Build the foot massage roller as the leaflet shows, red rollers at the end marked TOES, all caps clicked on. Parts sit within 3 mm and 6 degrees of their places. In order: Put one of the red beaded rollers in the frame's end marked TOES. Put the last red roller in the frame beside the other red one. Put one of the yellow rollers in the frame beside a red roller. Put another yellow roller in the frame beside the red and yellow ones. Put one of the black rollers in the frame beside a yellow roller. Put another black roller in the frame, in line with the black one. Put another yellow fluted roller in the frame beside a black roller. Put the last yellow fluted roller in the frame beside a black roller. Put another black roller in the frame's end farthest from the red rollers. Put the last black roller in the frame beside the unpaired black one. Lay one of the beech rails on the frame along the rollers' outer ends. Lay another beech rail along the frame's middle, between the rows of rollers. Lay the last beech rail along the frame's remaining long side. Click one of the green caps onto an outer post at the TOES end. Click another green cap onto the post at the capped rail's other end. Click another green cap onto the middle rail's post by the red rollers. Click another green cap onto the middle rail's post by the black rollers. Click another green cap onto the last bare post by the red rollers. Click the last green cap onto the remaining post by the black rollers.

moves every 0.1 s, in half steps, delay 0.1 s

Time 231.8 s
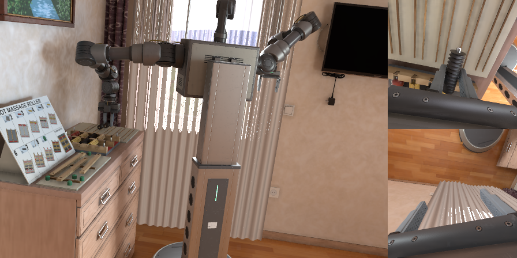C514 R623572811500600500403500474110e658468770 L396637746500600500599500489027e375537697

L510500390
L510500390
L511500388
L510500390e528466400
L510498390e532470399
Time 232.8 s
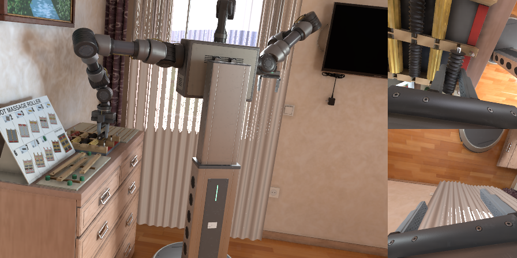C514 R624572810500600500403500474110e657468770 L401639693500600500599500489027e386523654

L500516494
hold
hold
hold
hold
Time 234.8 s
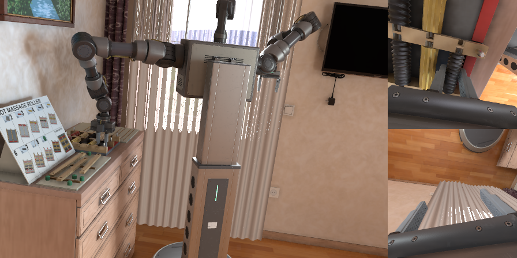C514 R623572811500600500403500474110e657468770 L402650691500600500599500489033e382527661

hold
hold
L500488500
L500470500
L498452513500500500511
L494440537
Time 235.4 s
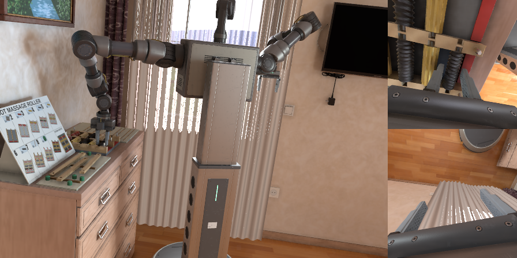C514 R623572811500600500403500474110e657468770 L401646691500600500599500489035e383526659

L485448568
L478472594
L473494613
L473504618
L473504618
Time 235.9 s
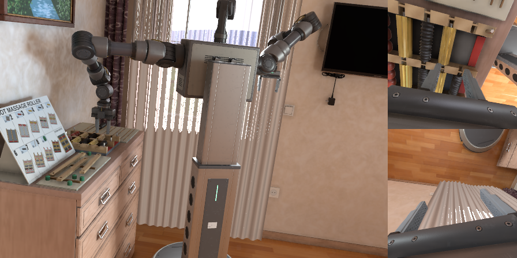C514 R623572810500600500403500474110e657468770 L397638712500600500599500489046e381527665

L474502614
L474502614
L476504616500498500500e489528600
L476504616e494522603
L473502616
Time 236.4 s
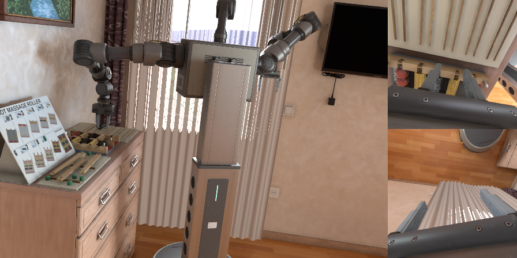C514 R624572810500600500403500474110e657468770 L390639742501600500599499490046e375536690

L473504613
L474502614
L474502614
L474502614
L474504614
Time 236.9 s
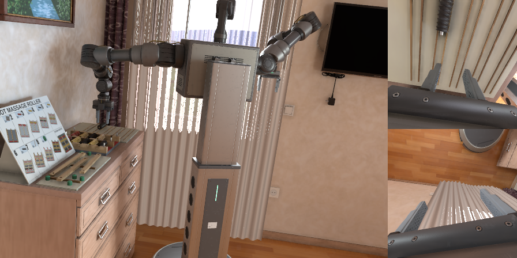C514 R623572810500600500403500474110e657468770 L383639771501600500599499490046e377541715

L476504610
L478502594
L482502570
L490500541
L496500518
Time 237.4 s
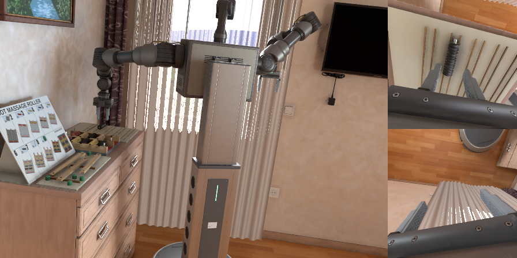C514 R623572811500600500403500474110e657468770 L378640796501600500599499489046e387545742

hold
hold
hold
L499514499500498500500
L497530497
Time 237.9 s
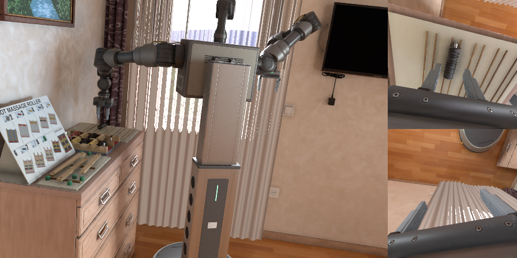C514 R623572810500600500403500474110e657468770 L377640797501600500599499490046e387545743

L497546494500498503500
L497552494
L497546497
L500534500
L500518500
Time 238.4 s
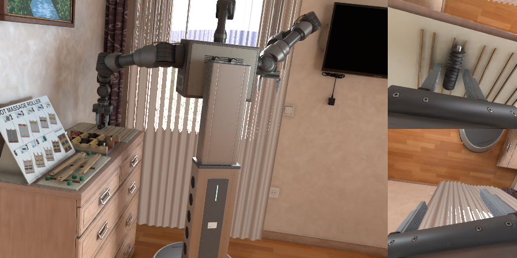C514 R623572811500600500403500474110e657468770 L377652796500600500600500491046e390552745

hold
hold
L500498500500500500460
L500498500500500500460
L500500500500500500460
L500500500500500500467
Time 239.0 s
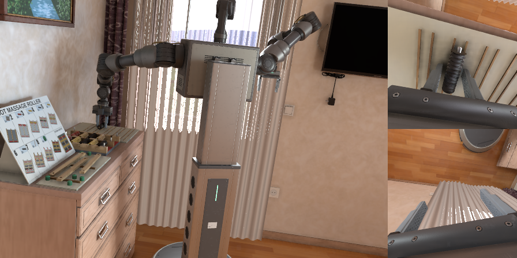C514 R623572810500600500403500474110e657468770 L377653796499600500600501491033e390552745

hold
hold
L500498500
L500482500
L500460497e486468488
L506436486
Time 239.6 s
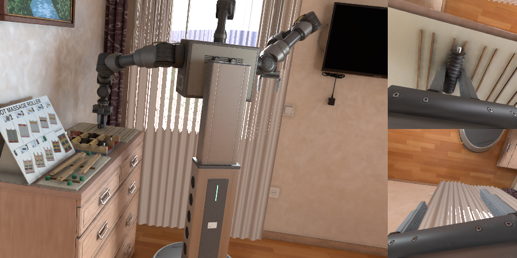C514 R623572811500600500403500474110e657468770 L377649796499600500600501491027e389550744

L512426466
L522442437
L531468408
L537488394
L538494390
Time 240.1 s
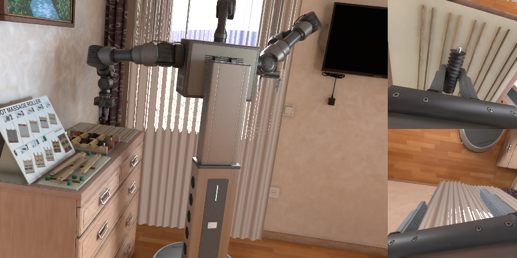C514 R623572811500600500403500474110e657468770 L382638781499600500600501491027e381542730

L538498390
L540500392
L540502394
L540502392499502499500
L537500392
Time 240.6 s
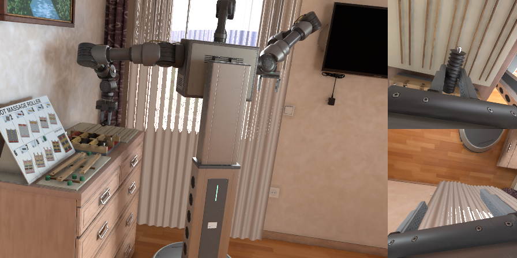C514 R623572811500600500403500474110e657468770 L393637751499600500600501490027e375539701

L537500392
L537500392
L537502394
L534506406
L528512423
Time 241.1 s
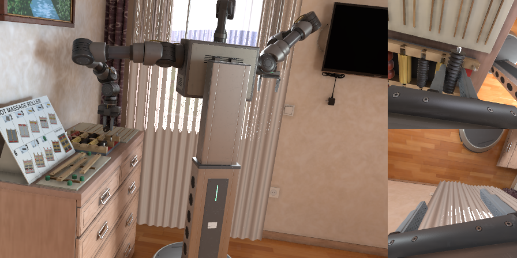C514 R623572810500600500403500474110e657468770 L402638724499600500599501490027e376534681

L519524448
L509532472
L503524489
hold
hold
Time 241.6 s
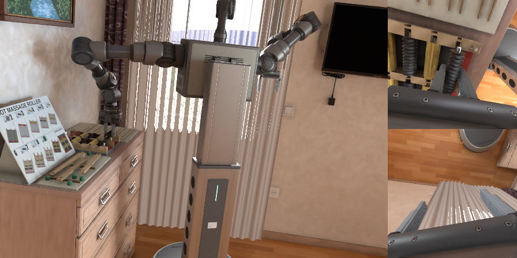C514 R623572811500600500403500474110e658468770 L405643717500600500599500490027e377534678

hold
L500500500
hold
L500504500
L500508500500502500500
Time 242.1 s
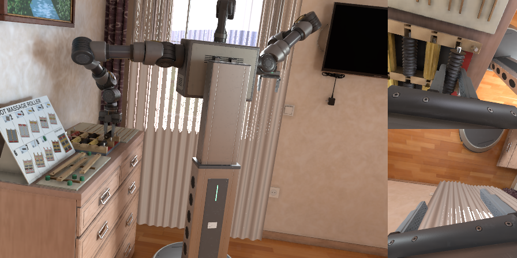C514 R623572810500600500403500474110e657468770 L405643717500600500599500490027e377534678

L497516500
L497522500
L500524500
L501524499
L500520500
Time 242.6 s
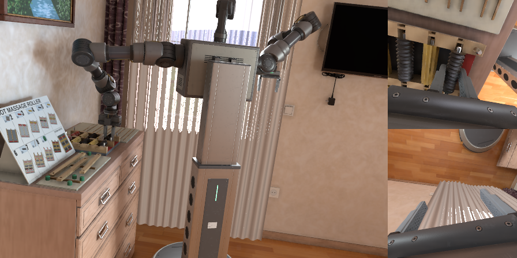C514 R623572810500600500403500474110e657468770 L404648717500600500599500489027e377535680

hold
L500502500
hold
hold
L500500500500500500510
L500500500500500500508
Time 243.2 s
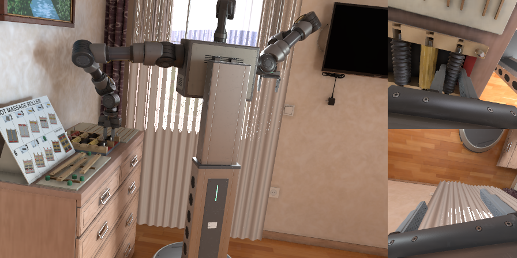C514 R623572810500600500403500474110e657468770 L404650717500600500599500489027e377537681

hold
hold
L500496500
L500484500
L500466500
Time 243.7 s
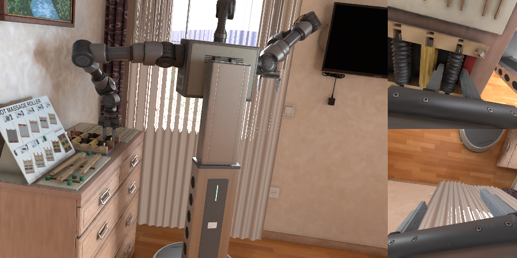C514 R623572810500600500403500474110e657468770 L404650717500600500599500489035e377537681

L501442499
L500422500501500499500
Re501500499 L499408499e512468446
L493404498
L476412495
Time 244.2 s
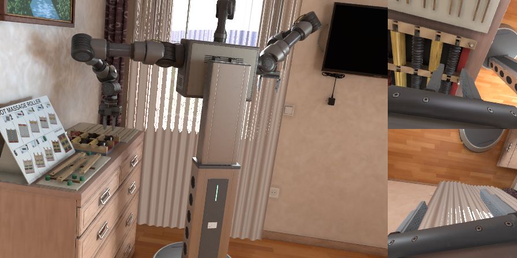C514 R623572811500600500403500474110e657468770 L404632717500600501599500489035e378530672

L459428490
L455456491
L461482491
L476496495
hold
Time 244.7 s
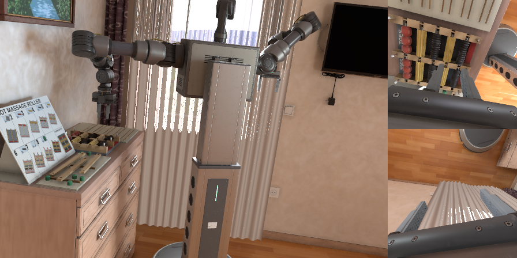C514 R623572810500600500403500474110e658468770 L395619715500600500599500489035e382525661

hold
L500500500
hold
B500500503
B501500512
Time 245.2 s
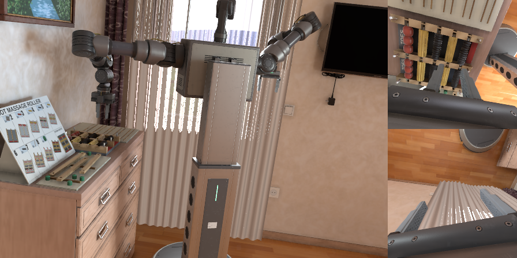C514 R623572811500600500403500474110e658468770 L395619715500600500599500489035e382525661

B502500526
L499500499 B502500540
R496500501 B503500551
B504500561
R497498500 L500500497 B504500569
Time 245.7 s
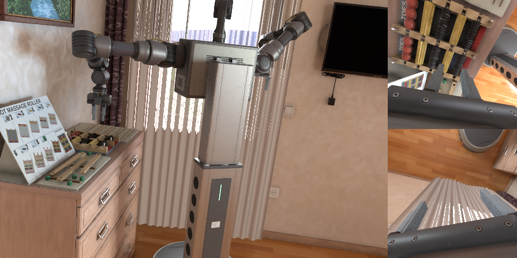C514 R604572824500600500409500459110e644468790 L393619694500600500600500505035e390525638

R499500501 L500500497 B504500575
B504500577
B505500576
B505500573
B504500567
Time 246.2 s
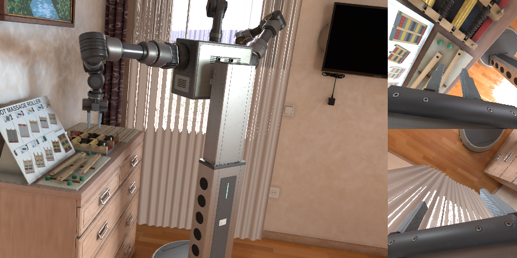C514 R566572840500600500424500436110e613468818 L399619656500600500595500532035e412524602

B503500559
B503500549
B502500537
R503500500 L500500503 B501500524
B501500511
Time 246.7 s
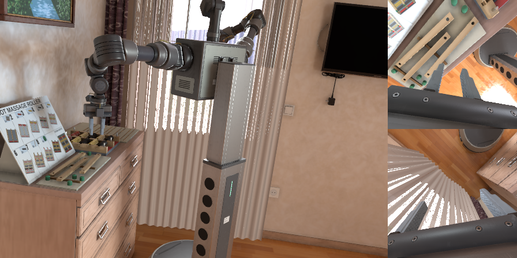C514 R541572844500600500435500424110e592468830 L408619635500600501588500547035e429524584

R504500501 L499498504
hold
hold
hold
hold
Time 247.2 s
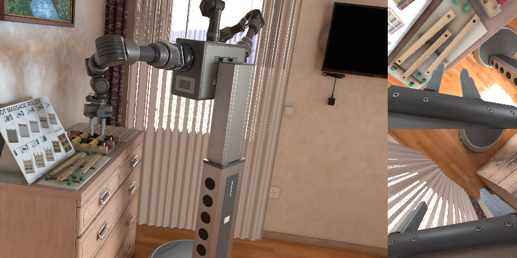C514 R541572844500600500436500423110e592468831 L408619635500600500588500548035e429525584

hold
hold
hold
L498508507500506500500
L497520517499514499500
L493536530497524500500
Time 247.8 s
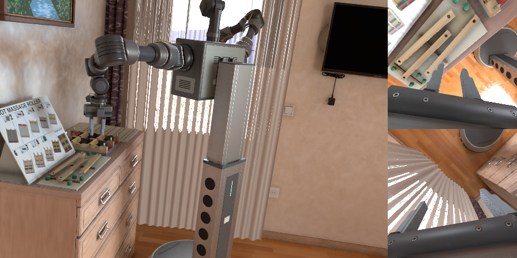C514 R541572844500600500436500424110e592468831 L408620636500600500589500545035e426526585

L488548539497532500500
L488554542497536500500
L488554545497538500500
L490554544497538500500
L491550542497536500500
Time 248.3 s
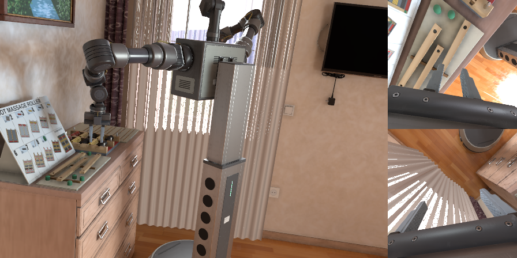C514 R541572844500600500436500424110e592468831 L405632646500600498599500517035e412533597

L492540532497528500500
L494528523499520499500
L497514511500510500500
hold
hold
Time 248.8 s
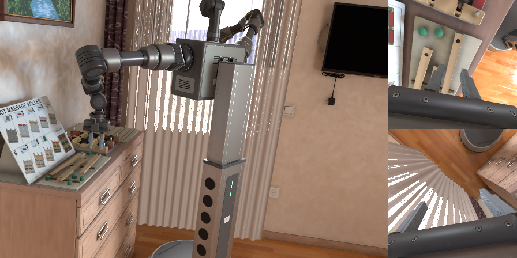C514 R541572844500600500436500423110e592468831 L403640652500600496600500499035e406538604

L500500500500500500500
hold
L500508500
L500520500
L501536499
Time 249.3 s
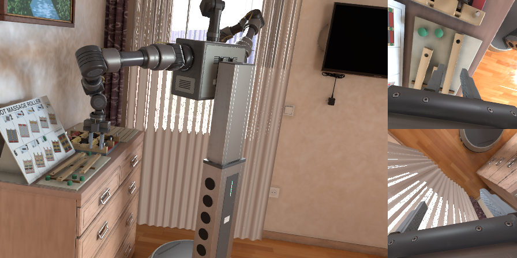C514 R541572844500600500436500424110e592468831 L403641652500600496600500498035e406538604

L503550497
L501550499
L500540500
L500524500
hold
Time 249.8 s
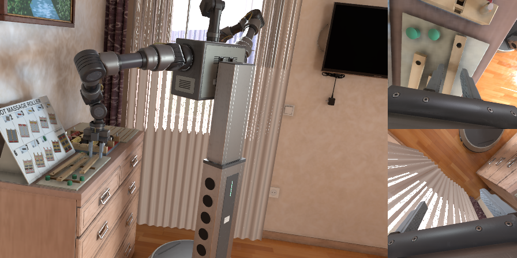C514 R541572844500600500436500424110e592468831 L403652652500600496600500499035e404543607

hold
hold
L500500500500500500465
hold
hold
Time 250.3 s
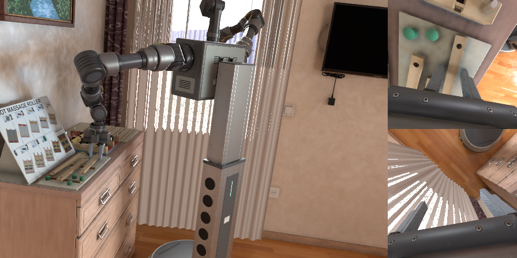C514 R541572844500600500436500424110e592468831 L404653652500600496600500498032e404543607

hold
hold
hold
L501490499
L500472500500498500500
L497450503500490500500
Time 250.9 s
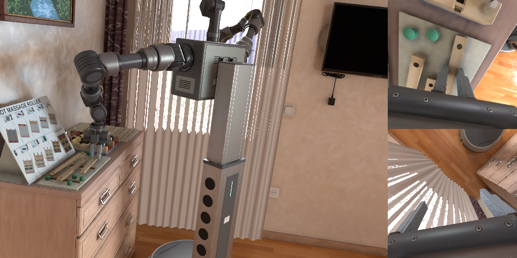C514 R541572844500600500436500424110e592468831 L404652652500600496600500498019e404543607

L497430508500476500500
L491432525500466500500
L477452553500462500500
L466474575501462499500e460506556
L461488586500460500500
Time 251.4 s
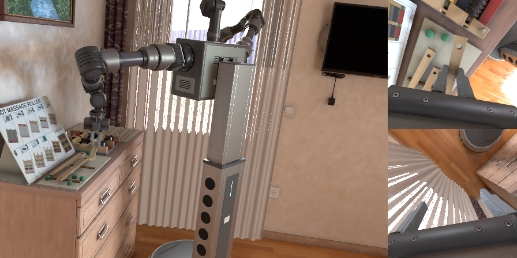C514 R541572844500600500436500424110e592468831 L401638657501600497598500520019e404539607

L461494586500460500500
L464498583500462500500
L464498583501462501500
L464500583501460501500
L462502584501460501500
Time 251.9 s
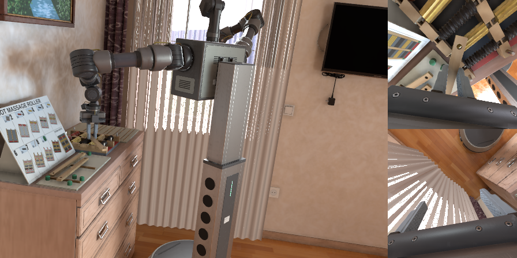C514 R541572844500600500436500423110e592468831 L390636681502600498583500556019e392543629

L462504584501462501500e473500582
L462502587500462503500e475492586
L461500586500460503500e480496583
L462500584501460501500
L464502583501460501500
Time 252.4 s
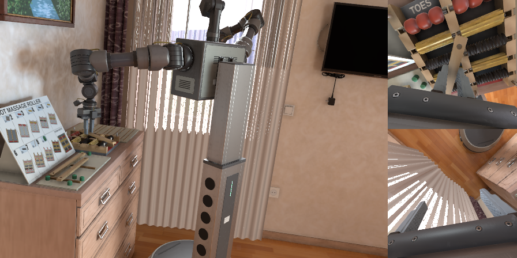C514 R541572844500600500436500424110e592468831 L381637701501600499561500579019e387544647

L464502583501460501500
L461502583500462503500
L461500583500462503500
L465500582501462501500
L469500569501468501500
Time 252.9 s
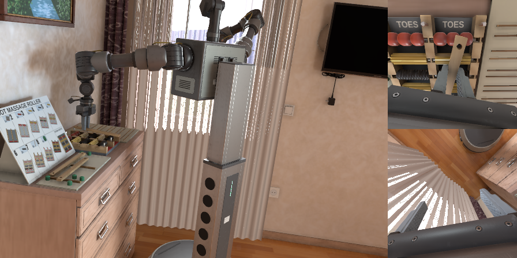C514 R541572844500600500436500424110e592468831 L371638722501600499530500595019e386546669

L477500551500476503500
L485500531500484503500
L493500513
hold
hold
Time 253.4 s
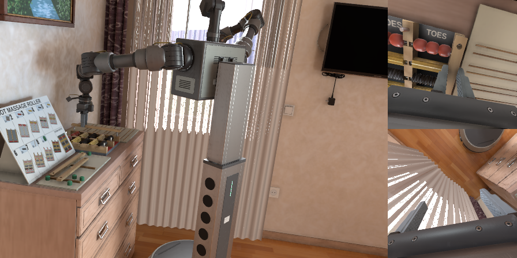C514 R541572844500600500436500423110e592468831 L366638734500600500511500599019e388547682

L501500499
hold
L500506500500500497500
L497512500
L499520501
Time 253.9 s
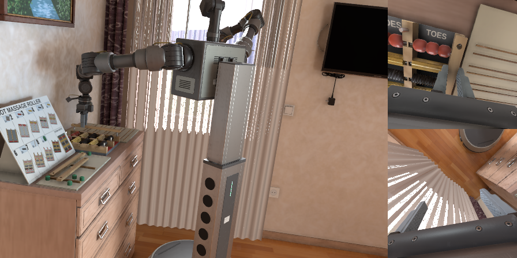C514 R541572844500600500436500424110e592468831 L366639734501600500511500599019e388548683

L500524500
L500526500
L500526500
L500516500
hold
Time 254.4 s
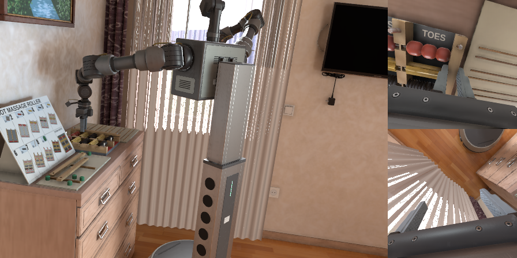C514 R541572844500600500436500424110e592468831 L366645734501600500511500599019e389551684

hold
L500500500500500500510
L500500500500500500509
hold
hold
L500490500
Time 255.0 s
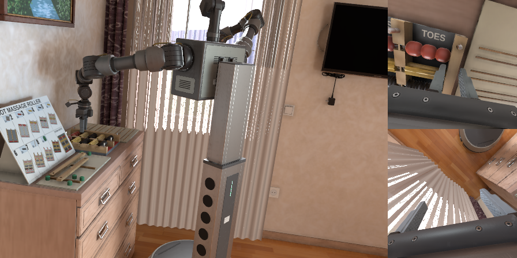C514 R541572844500600500436500424110e592468831 L366645734501600500511500599028e389551684

L500472500
L502462482500492500508
L505466448500480500500e484476435
L508480417500470500500e483474411
L510490395500464500500e487480395
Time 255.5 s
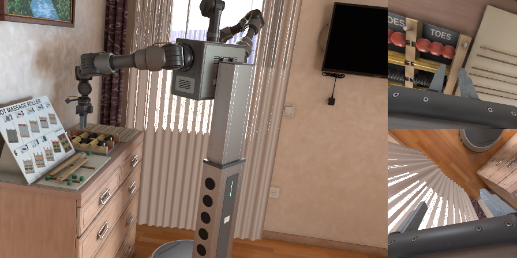C514 R541572845500600500436500423110e592468831 L366639730500600500505500600035e387548678

L511500388500462500500
L511504386499462499500
L511502391500464497500
L511502391500464497500
L510502390500464500500
